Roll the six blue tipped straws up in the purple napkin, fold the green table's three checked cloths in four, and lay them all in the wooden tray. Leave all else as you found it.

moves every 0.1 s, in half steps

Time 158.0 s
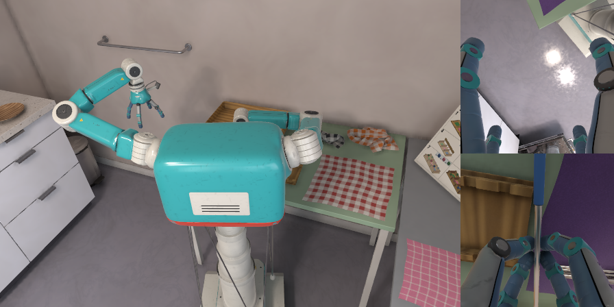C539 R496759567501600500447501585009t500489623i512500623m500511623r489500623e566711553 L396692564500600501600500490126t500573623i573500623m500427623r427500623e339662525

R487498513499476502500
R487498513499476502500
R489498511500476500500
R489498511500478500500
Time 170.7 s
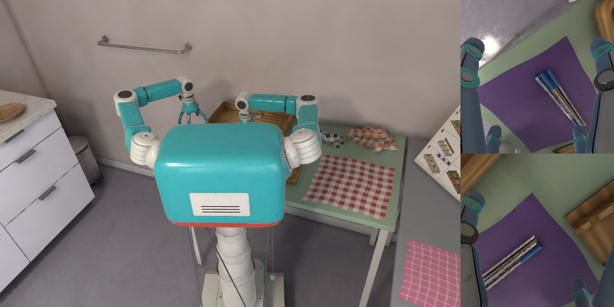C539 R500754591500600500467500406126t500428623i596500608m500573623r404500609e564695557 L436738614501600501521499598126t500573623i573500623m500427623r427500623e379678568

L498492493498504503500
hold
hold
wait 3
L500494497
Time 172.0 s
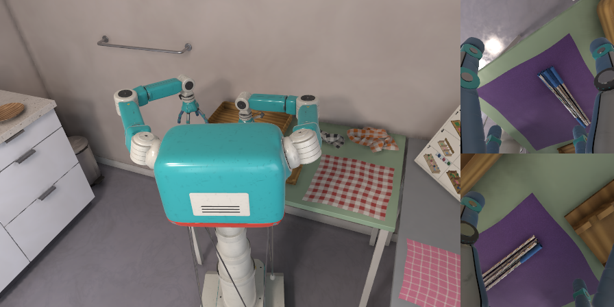C539 R500754591500600500467500406126t500428623i596500608m500573623r404500609e564695557 L436737613500600500523500597126t500573623i574500623m500427623r426500623e379677568

Li516500491r484500491
hold
Li511500492r489500492
Li509500493r491500493
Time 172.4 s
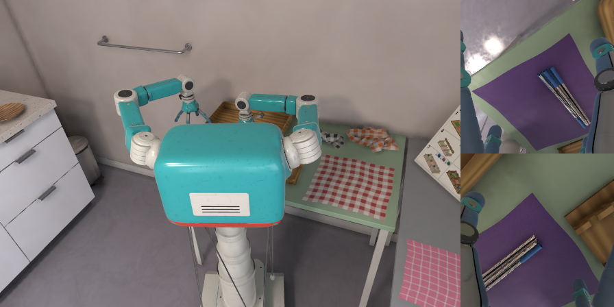C539 R500754591500600500467500406126t500428623i596500608m500573623r404500609e564695557 L436737613500600500523500597126t500573623i589500614m500427623r411500614e379677568

hold
hold
R498498499t500507500m500494500 L503500500t500494500m500506500
R497498500t500513500m500488500 L504502501t500488500m500512500
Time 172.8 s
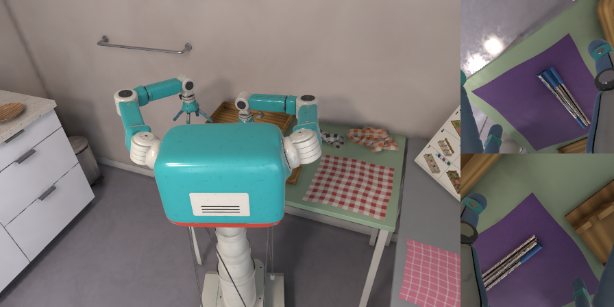C539 R500754591500600500467500406123t500432623i596500608m500569624r404500609e564695557 L436738613500600500523500597124t500569624i596500609m500431624r404500609e379678568

R496498502t500512500m500489500 L506506502t500489500m500511500
R495500504t500509500m500490499 L507508501t500491500m500511500
R494500505t500506500m500489500 L510510500t500494500m500511500
R492500507t500505500m500489500 L512512501t500495500m500511500
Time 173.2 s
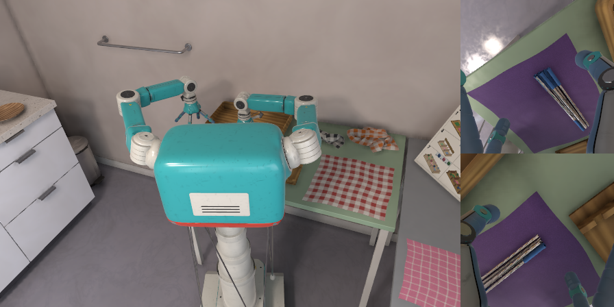C539 R499754593500600500467500406096t500444623i596500608m500554623r404500609e562696558 L438740614500600500523500597097t500557624i596500609m500446624r404500609e381679569

R492500507t500505500m500488500 L512512504t500495500m500511500
R492500504t500506500m500489500 L510510503t500494500m500511500
R492500504t500507500m500488500 L510510503t500493500m500511500
R494500505t500508500m500488500 L510512503t500492500m500512500
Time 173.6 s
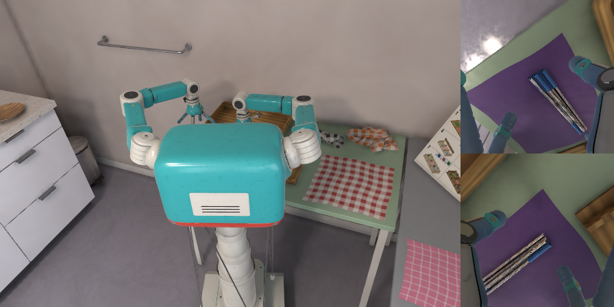C539 R497755594500600500467500406075t500452623i596500608m500541623r404500609e560696558 L440743615500600500523500597077t500549624i596500609m500459624r404500609e383681570

R494500505t500508500m500488500 L510512503t500492500m500512500
R492502507t500507500m500487500 L512512501t500492500m500512500
R492502504t500511500m500487500 L512512501t500490499m500513499
R492502504t500512500m500488500 L510512503t500488499m500513499
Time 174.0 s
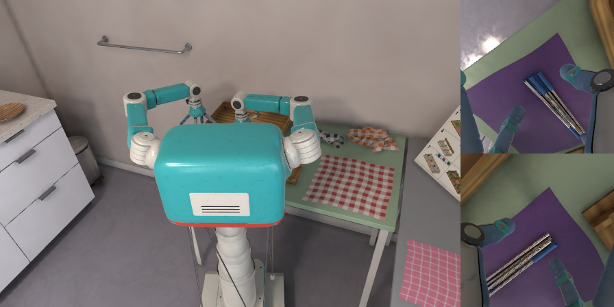C539 R495756596500600500467500406049t500463623i596500608m500526624r404500609e558697558 L443747616500600500523500597051t500538623i596500609m500473623r404500609e386683571

R495502504t500512500m500494500 L512512504t500488500m500506500
R495502504t500513500m500496500 L512512504t500488500m500505500
R495502504t500503500m500496499 L510512503t500488500
R495502504t500504498i499500501m500491496r501500501 L510510503501500498500t500493497i499500501m500514495r501500501
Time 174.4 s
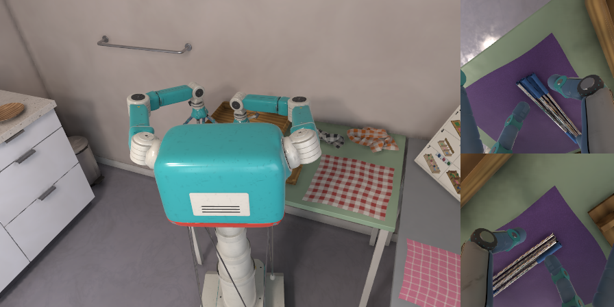C539 R494757597500600500467500406031t500475623i596500608m500520623r404500609e556697558 L445750617500600500523500597029t500522623i596500609m500480623r404500609e389685572

R495502504499498502500t500503500i501500500m500499500r499500499 L510510503t500498500i501500499m500501500r499500499
R496502502t500505499i499500501m500496499r500500499 L510512503t500494498i499500500m500507497r501500500
R496502502t500507498i496500504m500493497r503500502 L512512501t500486494i498500502m500516490r502500502
R495504504t500499500i500500501m500502500r499500499 L512512501t500501501i501500499m500498501r499500499
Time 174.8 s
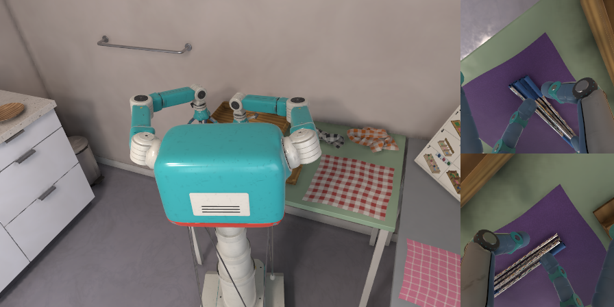C539 R493758598500600499468499405019t500481622i595500610m500513621r408500612e554698558 L448753618500600500523500597006t500513619i595500610m500493617r405500610e391687573

R495504504t500500501i501500499m500505502r498500498 L509512502t500505503m500490504
R495502504r495500496 L509512502m500487506
R495502504i502500498r498500498 L509512502i502500498r498500498
R496504502i503500497r497500497 L509512502
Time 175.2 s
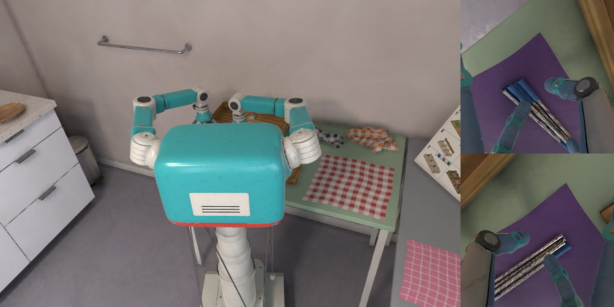C539 R492759599500600499468499405026t500480623i594500610m500519623r407500611e552698559 L450757618500600500523500597025t500520623i594500610m500481623r406500610e394689573

R497506500m500501500r497500497 L509514502
R498506499r497500497 L507514501
R498506499i502500498 L506514499
R500508497 L507514498
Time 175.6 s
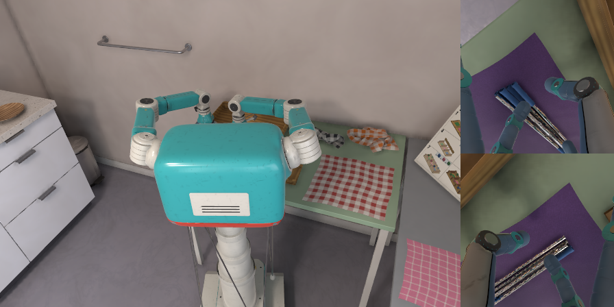C539 R492761599500600499468499405026t500480623i594500610m500520623r408500612e551699558 L451760619500600500523500597026t500520623i595500610m500480623r405500610e396692573

R501506498 L505512496
R501504498 L502510497
R498504499 L501508498
R500502497i502500498 L501506498
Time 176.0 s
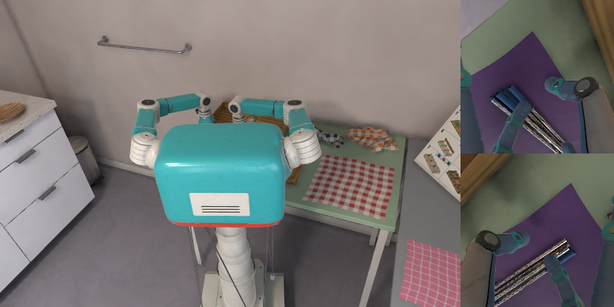C539 R492763599500600499468499405026t500480623i594500611m500520623r408500612e551701558 L452763619500600500523500597026t500520623i595500610m500480623r405500610e397693573

hold
R501498498
Ri502500498
hold
Ri504500497m500499500r496500496 Li502500498r498500498
R498500499t500504498i503500497m500493497r496500497 L500500500t500496498i501500499m500506497r499500499
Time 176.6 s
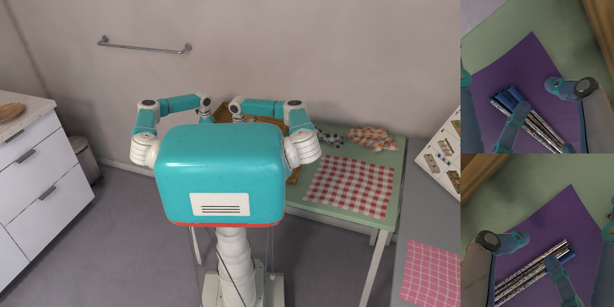C539 R492763599500600500468499405026t500480623i594500611m500519623r408500612e551701558 L452763619500600500523500597026t500520623i594500610m500481623r406500610e397694573

R498506499t500502500i503500497m500499500r496500496 L500506500t500498500i502500498m500501500r498500498
R501512498t500504498i501500499m500493497r497500497 L500512500t500495498i501500499m500507497r499500499
R501516498t500509496i496500504m500487494r502500501 L500516500t500490495i499500501m500514493r501500501e509504502
R500518500503500500500t500499501i501500499m500502501r498500499 L502516501t500502501i502500498m500498501r498500498
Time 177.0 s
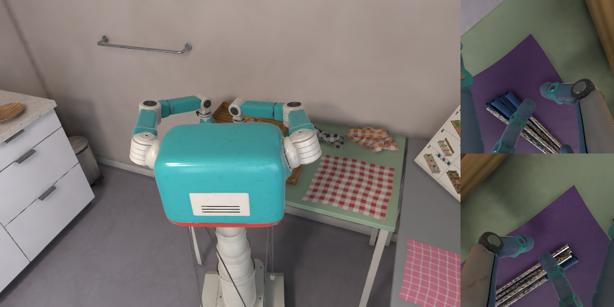C539 R492767599500600500468500405008t500487620i594500611m500509619r406500610e551702558 L452767619500600500523500597008t500512619i593500612m500491618r407500612e398695573

R498516499 L502514501t500499500i502500498m500501500r498500498
R500512497 L500512500t500506503i503500497m500491504r497500497
R500508497 L500508500
Li502500498r498500498
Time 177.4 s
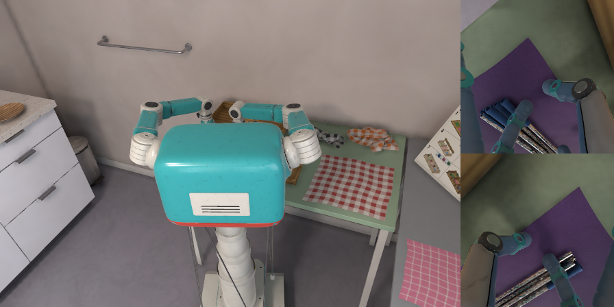C539 R492770599500600501468500405022t500482623i596500609m500517623r404500608e550704557 L452770619500600500523500597021t500517623i593500611m500483622r407500611e400697573

hold
R500498500 Lm500499501
Li502500498r498500498
Lr496500496
Li502500498
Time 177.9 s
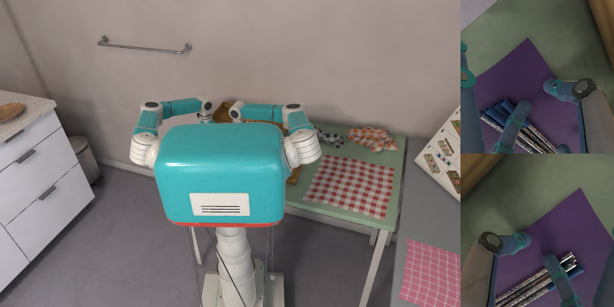C539 R492770600500600501468501405022t500482623i596500608m500518623r404500608e550704557 L452770619500600500523500597023t500518623i591500613m500481623r408500613e400697573

R500498497 L500500500
R500500497 L500502500
R501502498 L500504497
R501504498 L500502497
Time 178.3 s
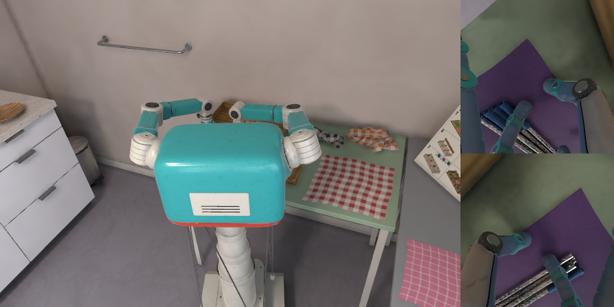C539 R492771600500600501468501405022t500482623i596500608m500518623r404500608e550705557 L452771619500600500523500597023t500518623i590500614m500481623r408500612e400697573

R500504497 L500502497500498500500
L500504500
Rm500501501 L500504500
L500504500
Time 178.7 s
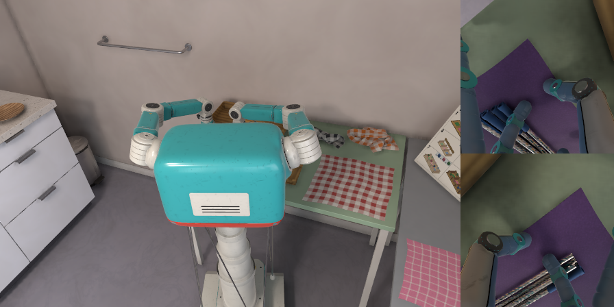C539 R492771599500600501468501405022t500482623i596500608m500517622r404500608e550705557 L453772620500600500522500598023t500518623i590500614m500482623r408500612e400698573

Rt500499501 L498504499
Rm500502501
hold
Lt500501501
hold
Rm500503502
Rt500504500m500498501 L500504497t500497501i506500495m500503501
R500502497t500505500m500496500 L498504496t500496500m500504500
R498502496t500505500m500495500 L496504495t500495500m500505500
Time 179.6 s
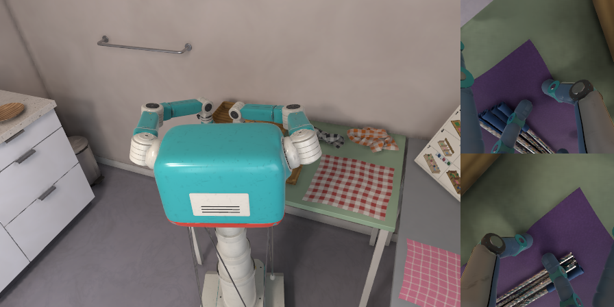C539 R492771599500600501468501405017t500485623i596500608m500515623r404500608e550705557 L453772619500600500522500598018t500515623i593500611m500484623r408500612e400698573

R499502494t500505500m500495500 L496504495t500495500m500505500
R499502494t500504500m500496500 L498504493t500496500m500504500
R499502494t500504500m500496500 L496504492t500496500m500504500
R498504493t500504500m500496500 Lt500496500m500504500
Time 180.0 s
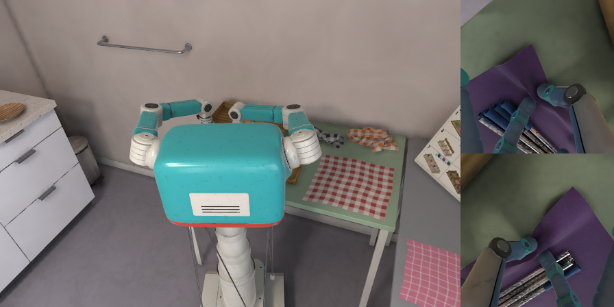C539 R491771599500600501468501405006t500491623i596500608m500510623r404500608e550705557 L452772618501600500522500598006t500509623i596500609m500489623r408500612e399698573

R498504493t500504500m500496500 L496502495t500496501m500504501
R499502494t500504501m500496501 L496504492t500496501m500504501
Rm500496501 Lt500496500m500505500
Rt500499500m500494501 Lt500499500m500506502
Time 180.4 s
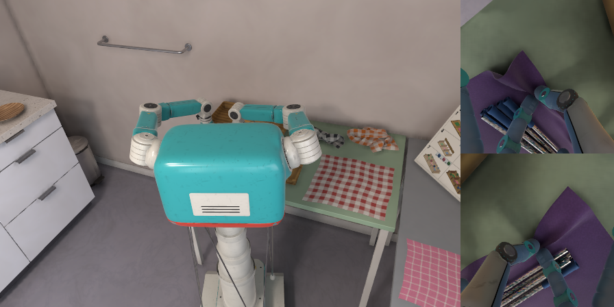C539 R491770598500600501468501405000t500494624i596500608m500507624r404500608e551705557 L452771618501600501522499598000t500506624i596500609m500493624r408500612e398698573

Rt500508496m500487496 Lm500507501
R500506497t500523485i497500503m500472478r504500503 L497506498t500483490i499500501m500520486r497500497
R501504498t500534472i495500504m500462458r505500504 Lt500470478i497500503m500533466r499500500
Rt500537467i495500504m500460450r505500504 L497506500t500462466i494500505m500540448r502500502
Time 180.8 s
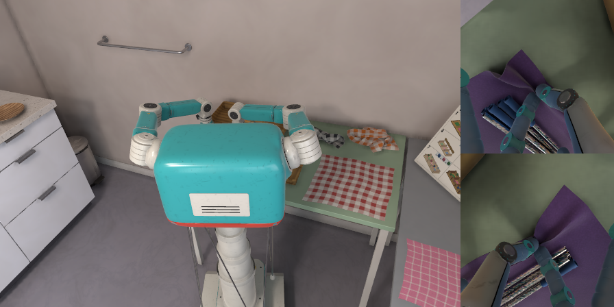C539 R491770598500600501468501405000t500493625i594500610m500504624r407500611e551705557 L452771618501600500522499598000t500506625i595500610m500495625r408500612e398698573

Ri495500504m500460451r505500504 Lt500464468i494500505m500541450r504500503
Ri495500504m500460453r505500504 Li494500504m500541451r505500504
Ri494500504r506500504 L500504497i495500504r505500504
Ri494500504r506500504 Li495500503r504500503
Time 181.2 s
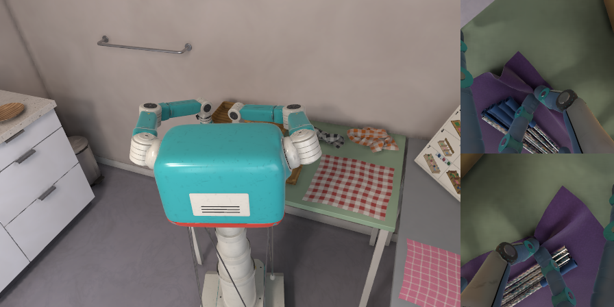C539 R491770597500600501468501405000t500493625i588500615m500504623r412500615e551705557 L452771618501600500522500598000t500505624i588500615m500494624r412500616e398698573

Ri494500504r506500504 Li494500504
Ri494500503r506500503 Li496500502
Ri494500503r506500503 Li496500502
R501500498i495500503r505500503 L498500496
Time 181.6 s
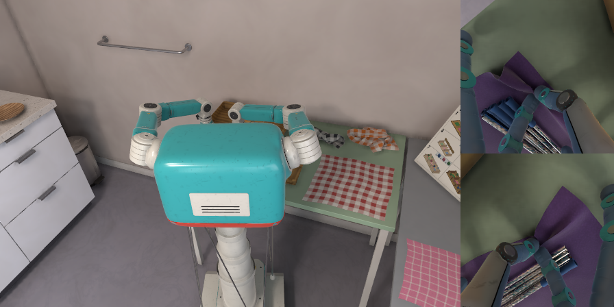C539 R491770597500600501468501405000t500493625i580500620m500504623r420500620e551705557 L452771618500600500522500598000t500505624i582500619m500494624r415500618e398698573

R501498498i495500502r505500502 L498498496i496500502
R500494497498502499500 L498492496i496500502
R499488494 L498488493499502502500i496500502
R498486493m500459452 L496484492i497500501
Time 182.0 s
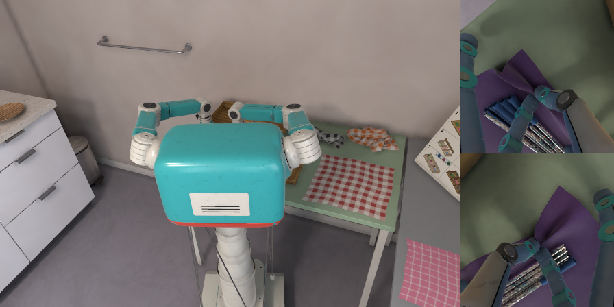C539 R491770597500600500467500406000t500494624i575500622m500505624r425500622e551704557 L451771617500600500522500598000t500505624i578500621m500494624r415500618e397697573

R498486493 L496482489
R497486490 L496482489
R496486489498500499500 L496486489i499500500
R494488488 L495488486
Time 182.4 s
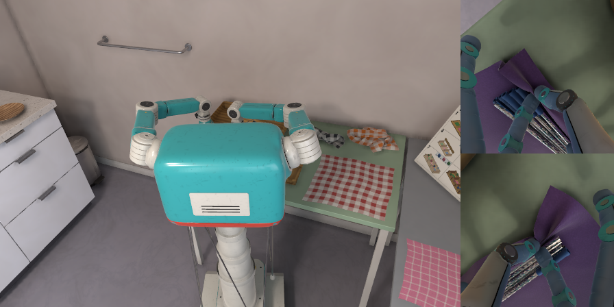C539 R490767596500600500467500406000t500494624i575500622m500505624r425500622e551703558 L450768615500600500523500597000t500505624i576500622m500494624r415500618e395695573

R494490488 L494488485
R495490486 L492488484
R495490486 L492490484
R495492486 L493492482
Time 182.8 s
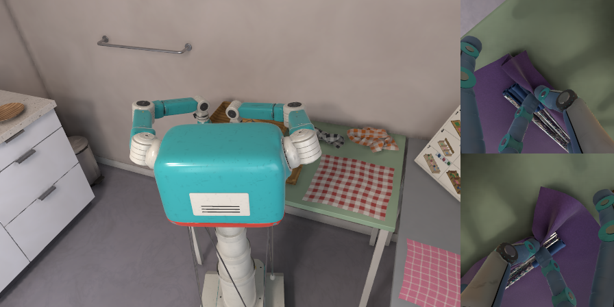C539 R489765593501600499467500406000t500494624i575500622m500505624r425500622e551703558 L449766612500600500523500597000t500505624i575500622m500494624r415500618e391694572

R494492485 L493494482
R494494485 L494494485
R494496485 L494496485
R495498486 L494498485
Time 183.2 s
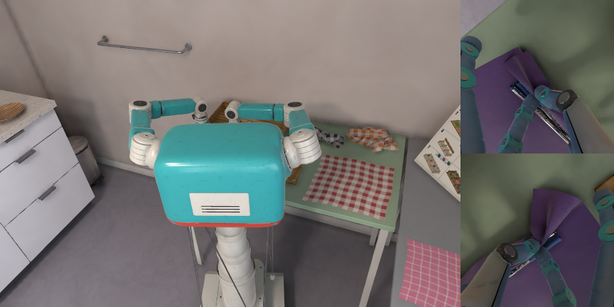C539 R487765590501600500467500406000t500494624i575500622m500505624r425500622e552703558 L447765609500600500523500597000t500505624i575500622m500495624r415500618e388693571

R496498489 L494498485
R497498490 L494498488
R496498492 L497498490
hold
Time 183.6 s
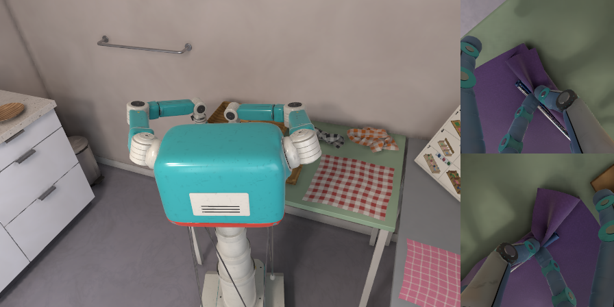C539 R487765588501600499467500406000t500494624i575500622m500505624r425500622e552703558 L446765607500600500523500597000t500505624i575500622m500495624r415500618e386693571

R500496497
hold
hold
hold
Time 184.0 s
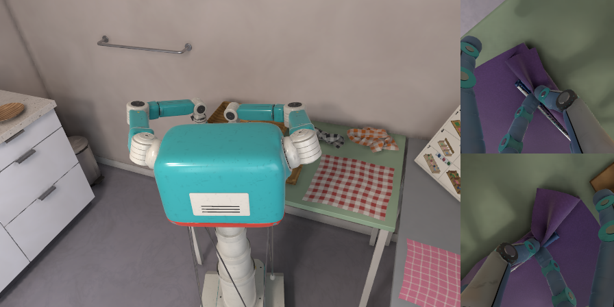C539 R487765588501600499467500406000t500494624i575500622m500505624r425500622e552703558 L446765606500600500523500597000t500505624i575500622m500494624r415500618e386693571

R500498497 L498498496
R499498494 L498498493
R497498490 L496498489
R496498489 L494498488
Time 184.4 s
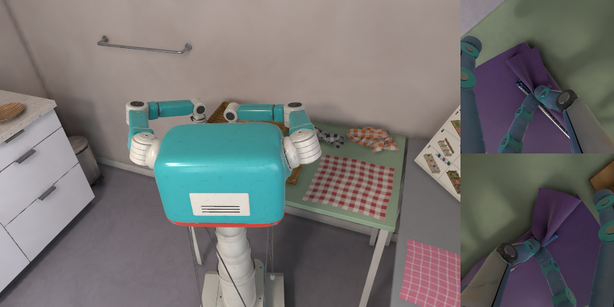C539 R486765588501600499467500406000t500494624i575500622m500505624r425500622e552703558 L446765606500600500523500597000t500505624i575500622m500495624r415500618e385693570

R494498488 L494498488
R494500485500498503500 L494500485
R494500485 L494500485
R495498486 L494498485
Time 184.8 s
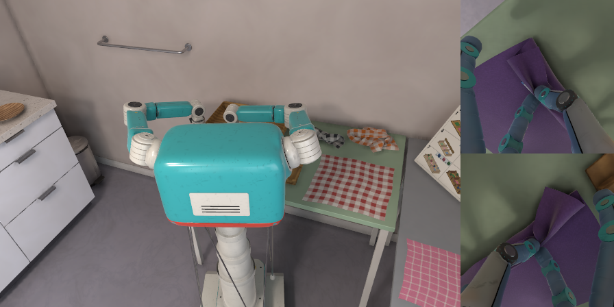C539 R485765585500600500468500405000t500494624i575500622m500505624r425500622e552704557 L445766603500600500523500597000t500505624i575500622m500495624r415500618e383693570

R494498488 L494498485
R494500488 L494500485
R495502486 L494502485
R495502486 L494502485
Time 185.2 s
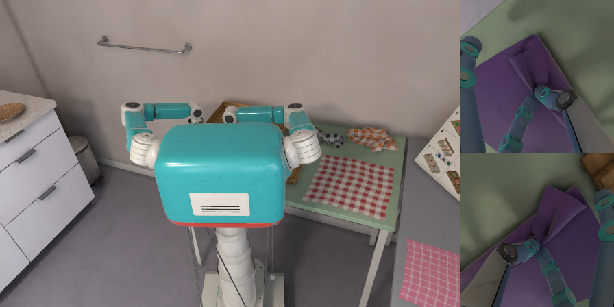C539 R484766582500600500468499405000t500494624i575500622m500505624r425500622e552704557 L443766600500600500523500597000t500505624i575500622m500495624r415500618e381693569

R494502488 L495502486
R494504488 L494504488
R496504489 L496504489
R497504490 L496504489
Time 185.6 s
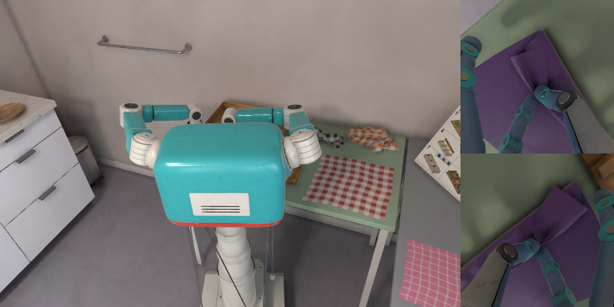C539 R483767580500600500468500405000t500494624i575500622m500505624r425500622e552705557 L442768597500600500523500597000t500505624i575500622m500495624r415500618e379693568

R496502492 L496502492
R496500495 L498500493
R498498496
hold
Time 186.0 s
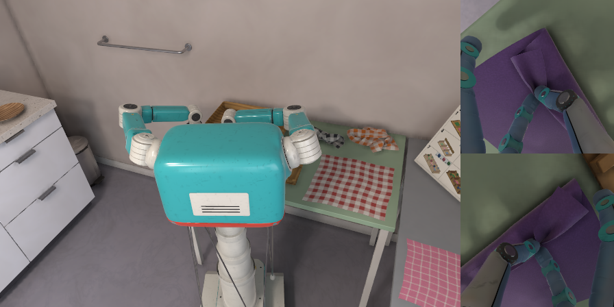C539 R482768579500600500468500405000t500494624i575500622m500505624r425500622e551706557 L442768596500600500523500597000t500505624i575500622m500495624r415500618e378694568

hold
hold
hold
hold
